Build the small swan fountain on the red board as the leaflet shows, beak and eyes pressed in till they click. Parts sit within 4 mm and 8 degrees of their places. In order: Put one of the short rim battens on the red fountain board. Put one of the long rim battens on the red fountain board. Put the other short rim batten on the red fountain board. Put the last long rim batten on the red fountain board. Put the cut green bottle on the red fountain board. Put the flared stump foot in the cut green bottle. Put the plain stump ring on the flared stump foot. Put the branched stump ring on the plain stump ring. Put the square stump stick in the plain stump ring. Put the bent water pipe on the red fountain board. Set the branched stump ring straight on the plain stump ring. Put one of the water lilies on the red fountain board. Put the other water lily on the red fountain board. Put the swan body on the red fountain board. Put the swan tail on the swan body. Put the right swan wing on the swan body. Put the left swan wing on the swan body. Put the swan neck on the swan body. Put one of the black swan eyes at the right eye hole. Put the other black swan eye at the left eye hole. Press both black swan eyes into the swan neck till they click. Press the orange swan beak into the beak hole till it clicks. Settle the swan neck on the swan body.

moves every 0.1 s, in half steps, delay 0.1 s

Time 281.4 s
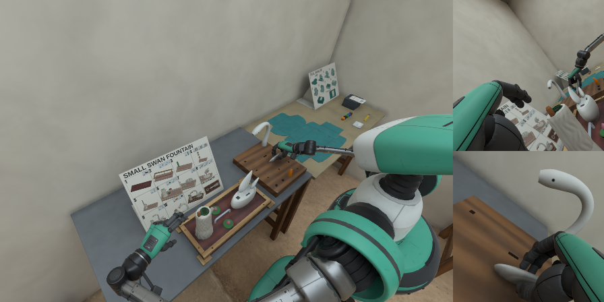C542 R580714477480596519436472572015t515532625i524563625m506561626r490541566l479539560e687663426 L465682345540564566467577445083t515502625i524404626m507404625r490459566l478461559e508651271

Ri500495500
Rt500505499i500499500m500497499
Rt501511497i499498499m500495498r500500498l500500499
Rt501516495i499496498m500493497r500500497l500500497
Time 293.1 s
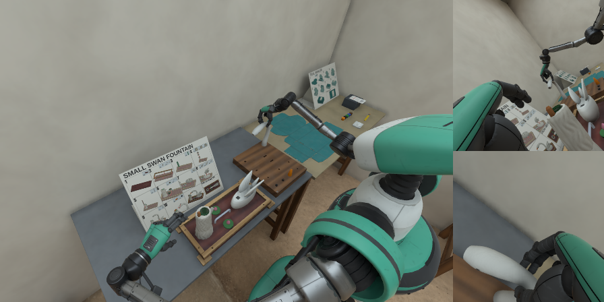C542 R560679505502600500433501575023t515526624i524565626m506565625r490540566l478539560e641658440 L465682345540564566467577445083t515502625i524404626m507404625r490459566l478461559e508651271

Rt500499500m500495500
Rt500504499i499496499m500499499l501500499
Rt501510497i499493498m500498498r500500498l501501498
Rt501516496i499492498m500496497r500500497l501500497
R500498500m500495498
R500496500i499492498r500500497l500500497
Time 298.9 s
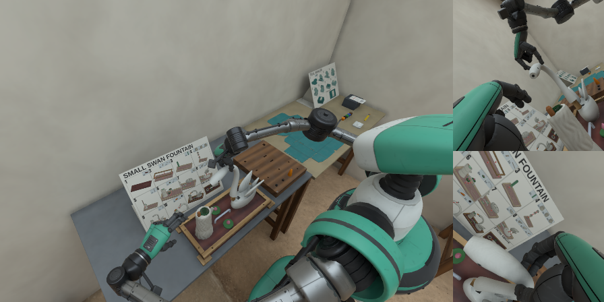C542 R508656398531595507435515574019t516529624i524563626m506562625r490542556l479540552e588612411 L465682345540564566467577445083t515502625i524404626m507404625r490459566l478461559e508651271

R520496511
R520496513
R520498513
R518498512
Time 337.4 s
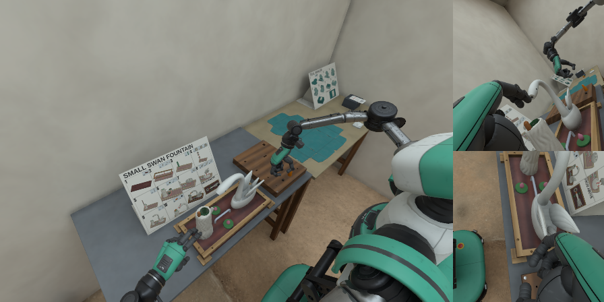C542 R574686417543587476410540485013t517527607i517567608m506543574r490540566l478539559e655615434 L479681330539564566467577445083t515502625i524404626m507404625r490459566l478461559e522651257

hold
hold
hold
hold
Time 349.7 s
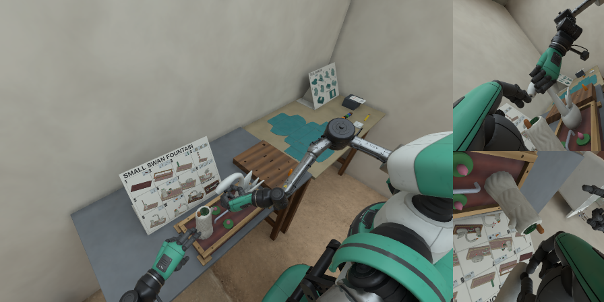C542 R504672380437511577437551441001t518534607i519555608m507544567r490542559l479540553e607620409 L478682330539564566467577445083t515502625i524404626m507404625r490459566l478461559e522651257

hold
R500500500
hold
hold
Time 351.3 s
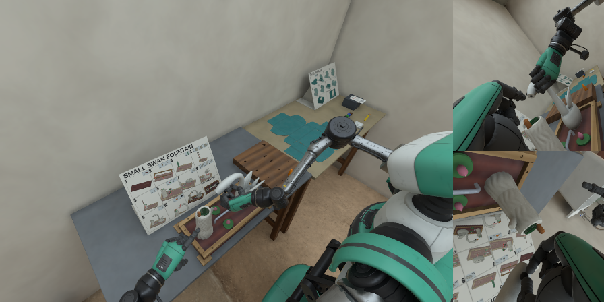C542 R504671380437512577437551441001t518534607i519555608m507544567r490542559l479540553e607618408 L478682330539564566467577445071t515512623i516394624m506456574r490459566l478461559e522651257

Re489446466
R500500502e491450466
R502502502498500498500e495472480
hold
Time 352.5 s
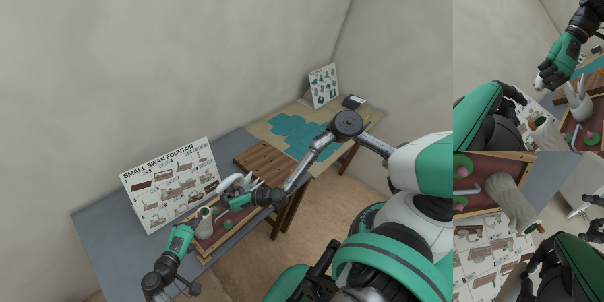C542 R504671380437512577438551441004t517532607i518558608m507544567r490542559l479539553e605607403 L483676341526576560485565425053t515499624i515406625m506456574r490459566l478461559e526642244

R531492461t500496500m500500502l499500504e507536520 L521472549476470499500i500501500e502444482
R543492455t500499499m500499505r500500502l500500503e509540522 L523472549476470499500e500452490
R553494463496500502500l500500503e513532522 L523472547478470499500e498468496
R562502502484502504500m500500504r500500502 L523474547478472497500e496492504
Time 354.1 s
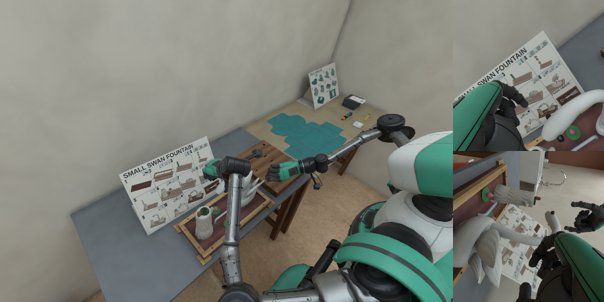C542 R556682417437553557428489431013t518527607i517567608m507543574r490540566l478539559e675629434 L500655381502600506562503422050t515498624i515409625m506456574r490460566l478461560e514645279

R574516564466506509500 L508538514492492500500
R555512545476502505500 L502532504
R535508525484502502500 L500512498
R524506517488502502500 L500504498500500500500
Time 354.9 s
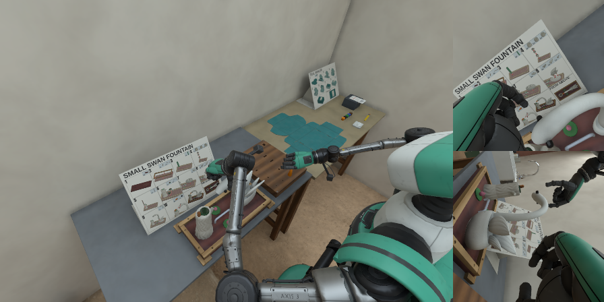C542 R576687432435564542427464442013t518527607i517567608m507543574r490540566l478539559e703635423 L502661384502600500567498425050t515498624i515409625m506456574r490460566l478461560e514646287

R533506519486502504500
R535508519486502504500
R535508521486502504500
R533506521486502504500 L500498500
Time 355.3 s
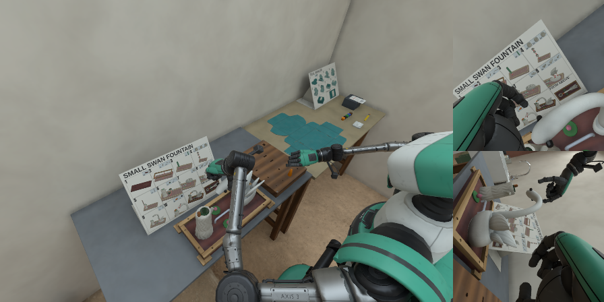C542 R583688436434566536428457446013t518527607i517567608m507543574r490540566l478539559e708637418 L502661384502600500567498425050t515498624i515409625m506456574r490460566l478461560e514646287

R547510525482502502500
R565516530474502505500
R579518536468504507500e500420508
R589518542466506509500e494430504
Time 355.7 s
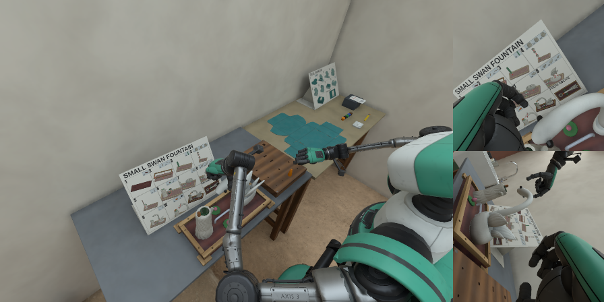C542 R595691441432569526429446455013t518527607i517567608m507543574r490540566l478539559e711629417 L502661384502600500567498425050t515498624i515409625m506456574r490460566l478461560e514646287

R595518541466506509500e496454500
R597522539464506507500
R597524539464504507500
R597524539462504507500
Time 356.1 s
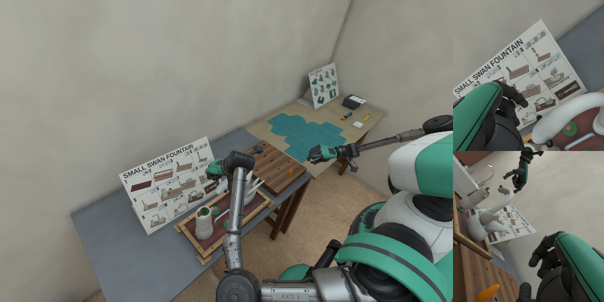C542 R615695449428568511431432474013t518527607i517567608m507543574r490540566l478539559e710618418 L502661384502600500567498425050t515498624i515409625m506456574r490460566l478461560e514646287

R591524536464504507500
R579520530470502507500
R559516520476502505500
R530510509
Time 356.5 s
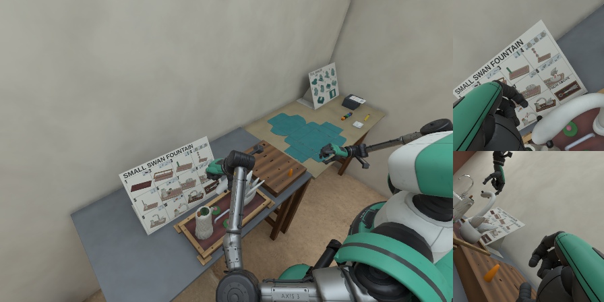C542 R633699456424565497435424492013t518527607i517567608m507543574r490540566l478539559e711622418 L502661384502600500567499425050t515498624i515409625m506456574r490460566l478461560e514646287

hold
hold
hold
hold
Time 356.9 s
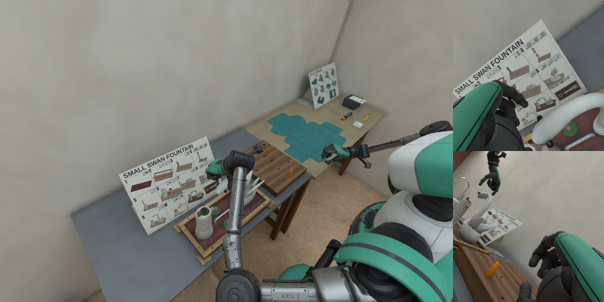C542 R635700457424565496435424495013t518527607i517567608m507543574r490540566l478539559e712624417 L502661384502600500567498425050t515498624i515409625m506456574r490460566l478461560e514646287

L502518502
L502538504502500502500
L500546502
L498542500
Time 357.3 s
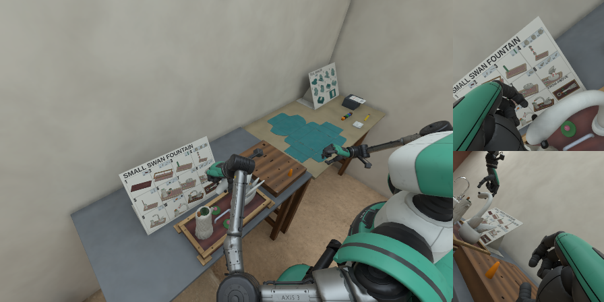C542 R636700457424565495435424495013t518527607i517567608m507543574r490540566l478539559e712624417 L502666385501600501567499425050t515498624i515409625m506456574r490460566l478461560e515648286

L500524500
L500508500
hold
hold
Lt500497500i500503500
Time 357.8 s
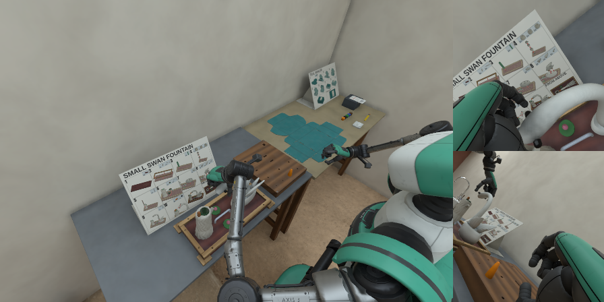C542 R636700457424565495435424495013t518527607i517567608m507543574r490540566l478539559e712624417 L502671385501600501567500425050t515498624i515409625m506456574r490460566l478461560e516650285

Lt500495500i500505500
Lt500495500i500505500
Lt500495500i500505500
Lt500495500i500505500
Li500505500
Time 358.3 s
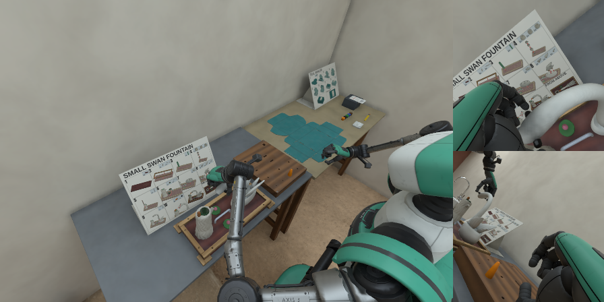C542 R635700457424565495435424495013t518527607i517567608m507543574r490540566l478539559e712624417 L502671385501600501567500425041t515492624i515415625m506456574r490460566l478461560e516650285

Lt500496500i500505500
Lt500496500i500505500
Li500505500
hold
Lt501485498i502515498m500500498r500499498l501499498
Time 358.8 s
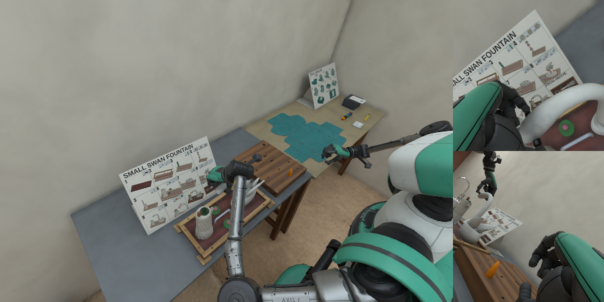C542 R635700457424565495435424495013t518527607i517567608m507543574r490540566l478539559e712624417 L502671385501600501567500425034t515488624i515421625m506456574r490460566l478461560e516650285

Lt502471494i503529493m500500497r500500497
Lt503460489i505538488m500500497l501499497
Lm500500497r500500497l501500497
Lt504459488i506540486m500500497r500500497
Lm500500497r500500497l500500498
Lm500500497r500500497l500500498
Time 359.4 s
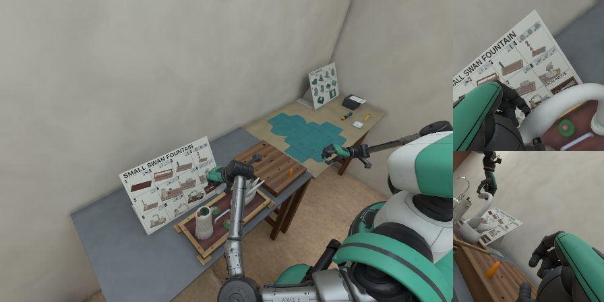C542 R635700457424565495435424495013t518527607i517567608m507543574r490540566l478539559e712624417 L502671385501600501567500425030t515485624i515423625m506456569r491460562l479460556e516650285

Lm500500497r500500497l500500498
Lm500500497l500499498
Lm500500497r499499498l500499498
Lm500500497l500499498
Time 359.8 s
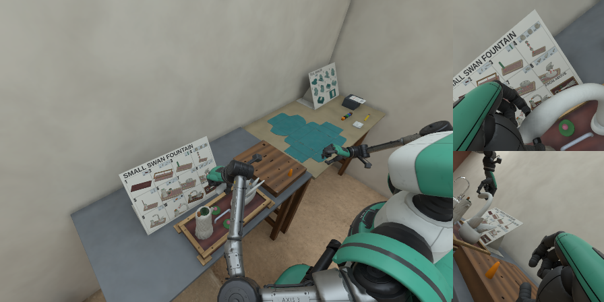C542 R635700457424565495435424495013t518527607i517567608m507543574r490540566l478539559e712624417 L502671385501600501567500425030t515485624i515423625m506456566r491460559l479460553e516650285

Lm500499498r500499498
Lr500499499l500499499
Lm500499499r500499499l500499499
Lr500498499
hold
hold
Lr499499500
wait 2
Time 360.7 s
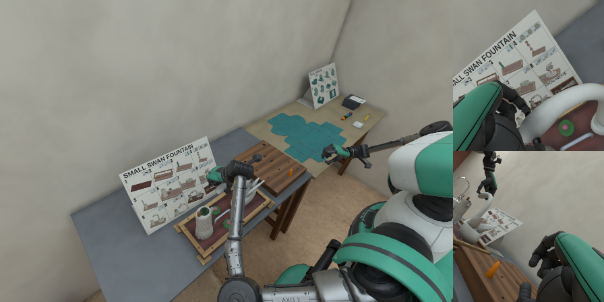C542 R635700457424565495435424495013t518527607i517567608m507543574r490540566l478539559e712624417 L502671385501600501567500425031t515485624i515423625m506455563r490457556l478458551e516650285

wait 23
Lt503467491i504532490
Lt501487498i501513498
Lt500501500i500499500
Lt500501500
Lt500501500i500498500
Lt500501500i500498500
Lt500505500i500495500m500500501r500501501l500500501
Lt500510500i500490500m500501505r500502503l501502503
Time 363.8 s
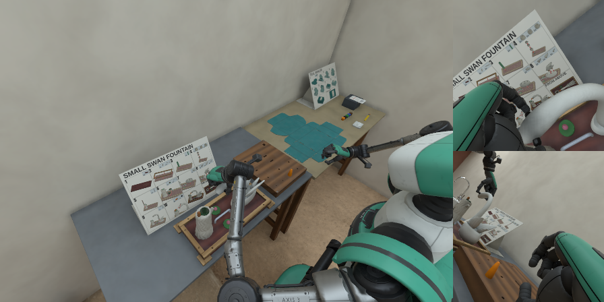C542 R635700457424565495435424495013t518527607i517567608m507543574r490540566l478539559e712624417 L502671385501600501567500425035t515488624i515420625m506455563r490457556l478458551e516650285

Lt500510500i500490500m500501506r500501503l501503504
Lt500506500m500500506r500502506l500501503
Lt500501500m500500506l500501502
Lm500500505r500500504l500500502
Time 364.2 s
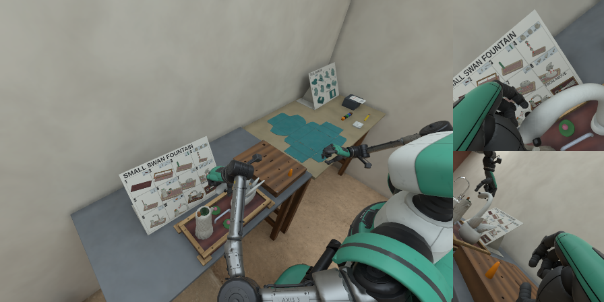C542 R635700457424565495435424495013t518527607i517567608m507543574r490540566l478539559e712624417 L502671385501600501567500425050t515498624i514410625m506456568r490459560l478460554e516650285

Lm500501504r500499503
Lr500500502l501500502
L500498500r500500502
Lm500500501l500500502
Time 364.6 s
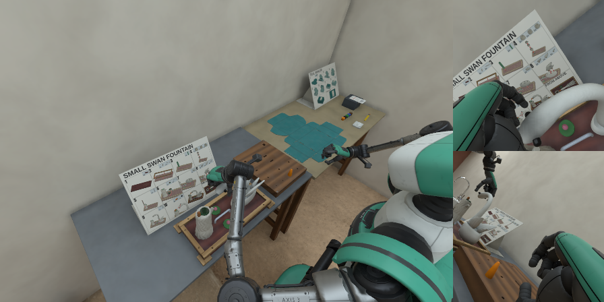C542 R635700457424565495435424495013t518527607i517567608m507543574r490540566l478539559e712624417 L502671385501600501567500425049t515497624i514409625m506457574r490459565l478461557e516650285

L500496500r500500501l500500502
L502482498
L502464498
L500454500
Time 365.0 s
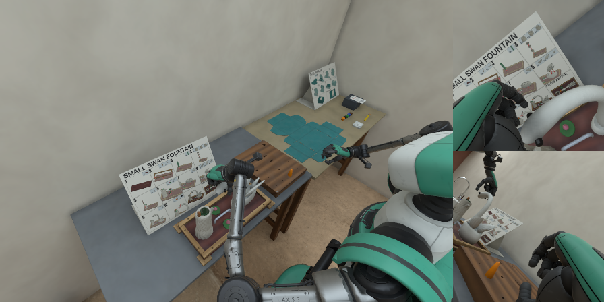C542 R635700457424565495435424495013t518527607i517567608m507543574r490540566l478539559e712624417 L502668385501600501567500425049t515497624i514409625m506457574r490459566l478461559e515649285

L500456500
L500472500
L500490500
hold
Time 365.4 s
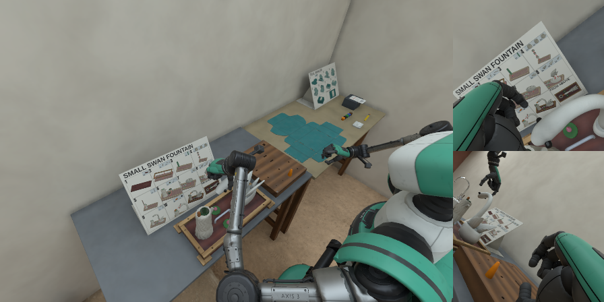C542 R636700457424565495435424495013t518527607i517567608m507543574r490540566l478539559e712624417 L502661385501600501567500425049t515497624i514409625m506457574r490459566l478461559e514647287

hold
L500496500
L500494500
L500494500
hold
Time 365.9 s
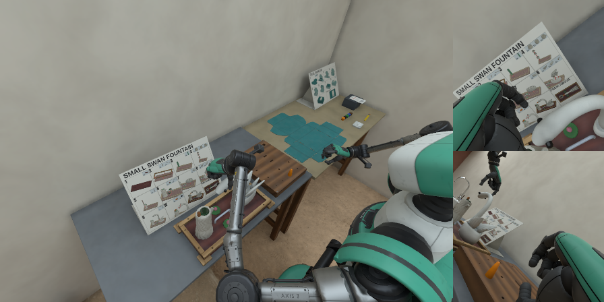C542 R635700457424565495435424495013t518527607i517567608m507543574r490540566l478539559e712624417 L502660385501600501567500425049t515497624i514409625m506457574r490459566l478461559e514646288

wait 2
Li501499500
Lt500503500i503496500m499499511
Lt500509500i506491500m499491531
Lt501513499i506490500m499463547
Lt501512499i506489499m501440539
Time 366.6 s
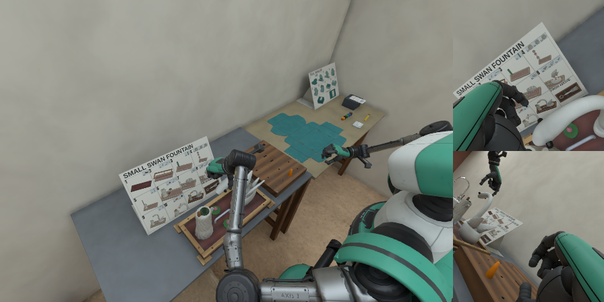C542 R635700457424565495435424495013t518527607i517567608m507543574r490540566l478539559e712624417 L502660385501600501567500425054t515500624i517405625m505456587r490459566l478461559e514646288

Lm501453520
Lt500503499m501468503
hold
hold
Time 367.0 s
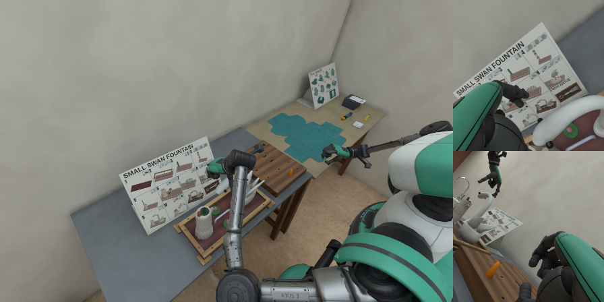C542 R635700457424565495435424495013t518527607i517567608m507543574r490540566l478539559e712624417 L502660385501600501567500425096t516512623i523394624m506401626r490459566l478461559e514646288

hold
hold
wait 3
L524500515504500496500t500492502i500502501m500503501
L549500533510500490500t500487501i500507501m500508500
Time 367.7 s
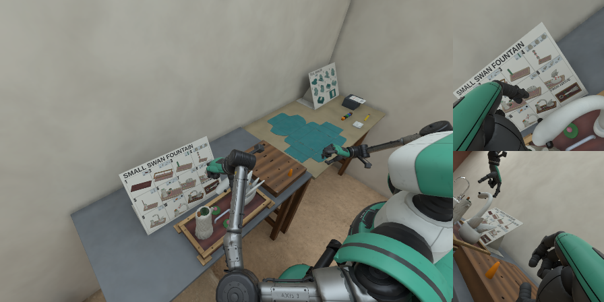C542 R635700457424565495435424495013t518527607i517567608m507543574r490540566l478539559e712624417 L502660385501600501567500425096t515512623i523394624m506394625r490459566l478461559e514646288

L567500546514500486500t500483501i500511501m500512500
L579498554516500484500t500487500i500510500m500511500
L586500558516500484500t500488500m500512500e511516544
L586504558516500484500t500487500i501507499m500512500
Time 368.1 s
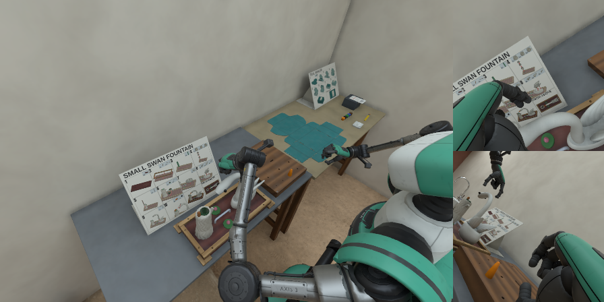C542 R635700457424565495435424495013t518527607i517567608m507543574r490540566l478539559e712624417 L516660394511599510567500425075t515496624i523406626m506405625r490459566l478461559e516650295

L584508558516500482500t500488500i501511500m500512500
L584512556516500482500t500489500i500512500m500512500
L582520556516500484500t500492500i500512500m500512500
L582526556516500484500t500499500i500512500m500505500
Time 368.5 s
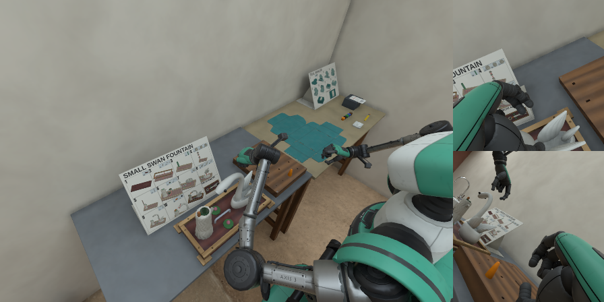C542 R635700457424565495435424495013t518527607i517567608m507543574r490540566l478539559e711624417 L535661407524595521567500425049t515482624i524417626m506419625r490459566l478461559e520655305

L581532554516500484500t500499500i500505500m500505500
L579536554516500484500t500499500i500505500e533532529
L577540552516500484500t500493499i499502499m500505499r500500499
L575548550516500486500t500499500i500502500m500501500r500501500
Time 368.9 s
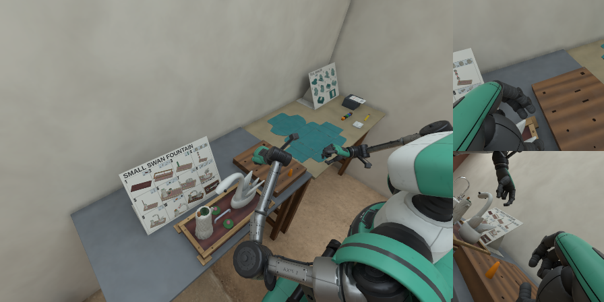C542 R635700457424565495435424495013t518527607i517567608m507543574r490540566l478539559e711624417 L554668420535588531566500425037t515479624i524426626m506427625r490459566l478461559e528662312

L573554550516500486500t500495499i500504499m500504499
L571556548514500486500t500502500i501500500m500499500r500500501
L569560546514498486500
L567562546514498486500t500503501
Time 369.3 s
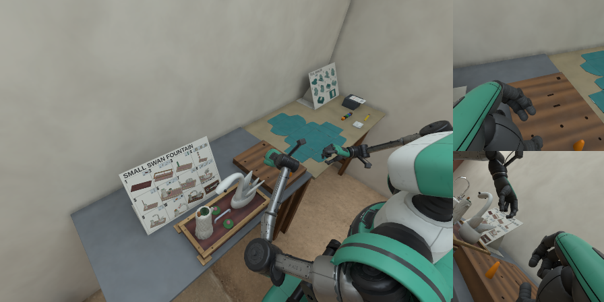C542 R635700457424565495435424495013t518527607i517567608m507543574r490540566l478539559e711624417 L570679431545580540566500425029t515475624i524430625m506431625r490460566l478461559e537670318

L567564546514500486500e550530517
L567566546514500488500e552526517
L565566544514498488500e558526516
L559566540512498488500
